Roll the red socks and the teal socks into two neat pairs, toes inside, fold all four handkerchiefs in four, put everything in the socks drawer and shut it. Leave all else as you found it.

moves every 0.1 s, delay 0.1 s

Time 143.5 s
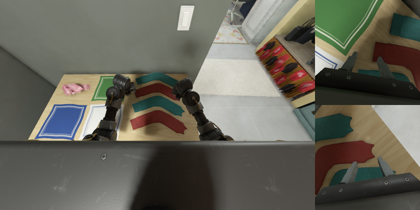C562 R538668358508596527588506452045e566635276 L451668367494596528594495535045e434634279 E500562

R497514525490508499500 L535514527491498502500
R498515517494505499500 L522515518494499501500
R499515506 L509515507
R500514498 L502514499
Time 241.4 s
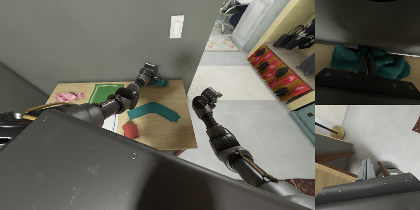C558 R584671348521596516558501419001e574624272 L488676422506593537600495496005e460611329 E520558

hold
hold
L500496495
L500493490
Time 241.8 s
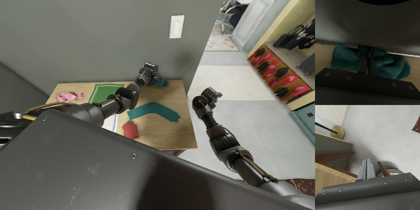C558 R584671348521596516558501419001e574624272 L488675421505593537600496496005e459612328 E520558

L500493488
L500496488
L500499488
L500499488
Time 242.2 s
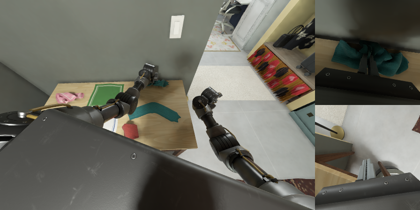C558 R584671348521596516558501419001e574624272 L488673416505593537600496496005e458618323 E520558

L500499488
L500499488
L501499487
L501499487
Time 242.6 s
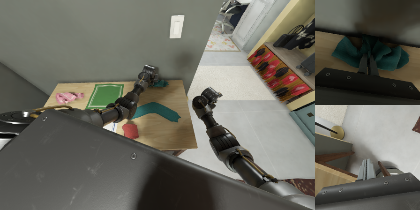C558 R584671347521596516558501419001e574624272 L488673412505593538600496496005e457621319 E520558

L501498486
L501498485
L502498487
hold
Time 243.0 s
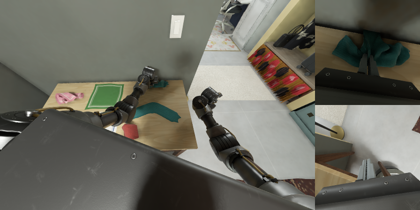C558 R584671347521596516558500419001e574624271 L488673407505592539600496497005e455625314 E520558

hold
hold
L505497501
L507497510
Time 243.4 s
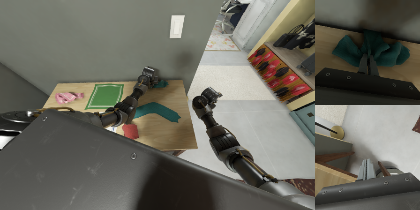C558 R584671347522596516558500419001e574624271 L488673408505592539600496497005e456624315 E520558

L509497515
L509498517
L513499516
L517499512
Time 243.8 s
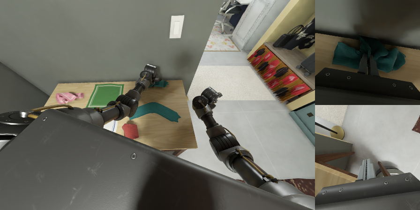C558 R584671348521596516558501419001e574624272 L492672416505593537600496496005e460616324 E520558

L520499509
L521498508
L522498508
L523498507
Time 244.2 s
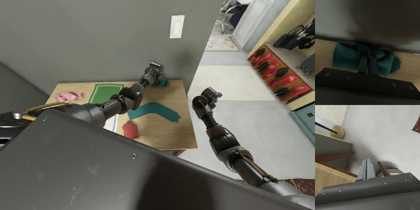C558 R584671347522596516558501419001e574624272 L499673420504593537600497498006e467608329 E520558

L518497504
L513496500
L512496498
R502500498
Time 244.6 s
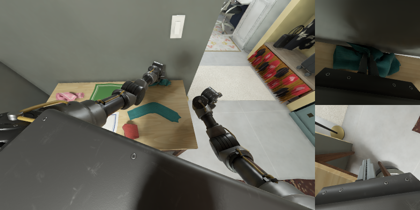C558 R585670347522596516558500419001e575624272 L501673421503593537600497499005e470604331 E520558

hold
hold
L502497496
L492497493
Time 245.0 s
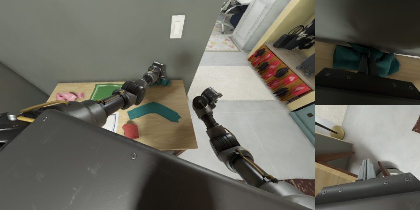C558 R585671347522596516558500419001e575624272 L501673421503593537600497499005e470603331 E520558

L485498492
R500499500 L480499492
L478501489
R498500501 L475502487
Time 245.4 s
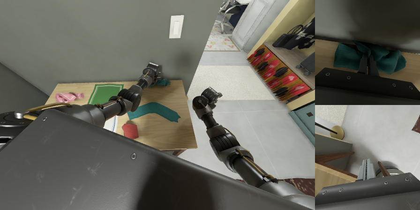C558 R584670347521596516558501419001e574624272 L492673417505593537600496496005e460615325 E520558

L474502485
L475501485500499500500
L485501486
L495501488
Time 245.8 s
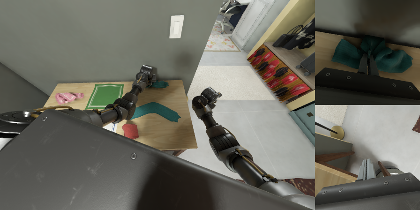C558 R584671348521596516558501419001e574624272 L483673412506592538600495497005e455622319 E520558

L500501488
L500500487
L499500486
R500498498 L499500485
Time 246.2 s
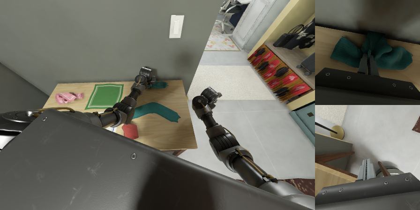C558 R584671347521596516558500419001e573624271 L483673408506592539600495497005e453626313 E520558

R501498498 L499500487
hold
L499499490
hold
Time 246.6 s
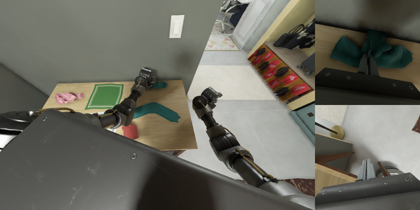C558 R584671347521596516558500419001e574624271 L483673407506592540600495497005e452627312 E520558

hold
L498500488
L498499486
L498499485
L498499484
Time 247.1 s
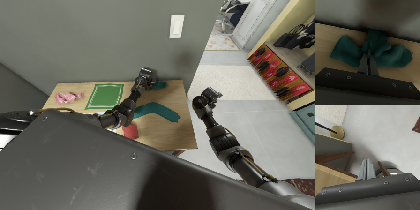C559 R584671347521596516558500419001e574624271 L483673406506591540600495497005e452627310 E520558

hold
hold
hold
L499499484
L499499482
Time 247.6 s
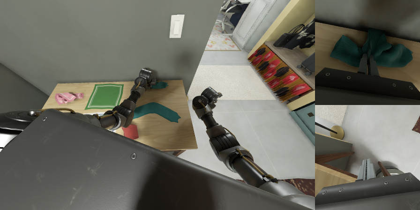C559 R584671347521596516558500419001e574624271 L483673405506591540600495497005e452628309 E520558

L498499481
L498499480
hold
hold
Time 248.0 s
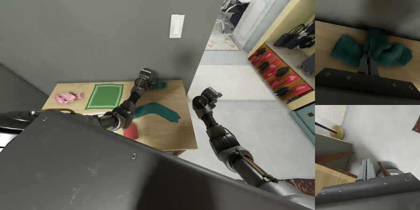C559 R584671347521596515558500419001e574624270 L483673404506591541600495497005e451629308 E520558

hold
hold
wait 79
L498490487
L498481491
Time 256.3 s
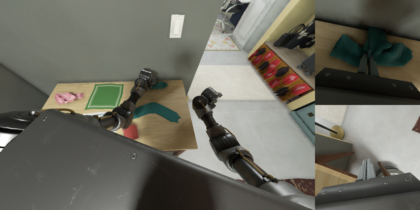C559 R584671347521596515558500419001e574624270 L483673404506591541600495497005e451628308 E520558

L498475494
L498474495
L498480493
hold
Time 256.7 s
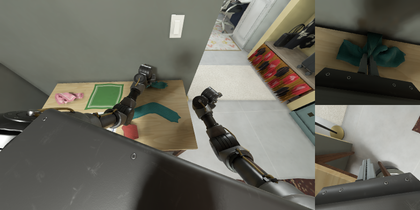C559 R584671346521596515558500419001e574624270 L483666406506592538600495497005e453626312 E520558

L499490488
hold
hold
L499482496
L499473504
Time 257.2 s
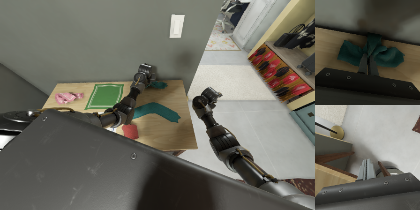C559 R584671347521596515558500419001e574624270 L483665407506592538600495497005e453625313 E520558

L499468509
L499470508
L499475504
L499480498501500500500
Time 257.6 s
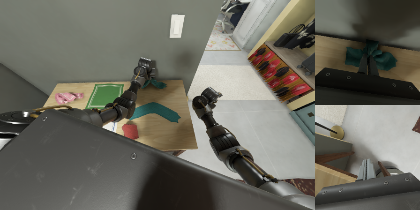C559 R584671347521596515558500419001e574624270 L483659413505593536600496497005e455620319 E520558

hold
hold
hold
L500480503
L500476512
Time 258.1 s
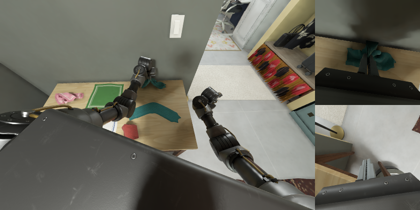C559 R584671347521596515558500419001e574624270 L483659413506593536600495496005e455619319 E520558

L499473517
L499474517
L500477511
hold
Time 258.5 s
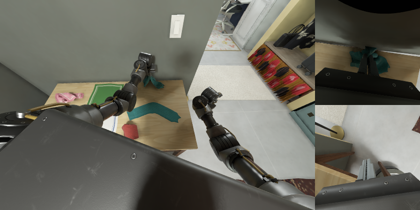C559 R584671347521596516558500419001e574624271 L483656421505594534600496496005e457611327 E520558

hold
hold
hold
hold
L489485499
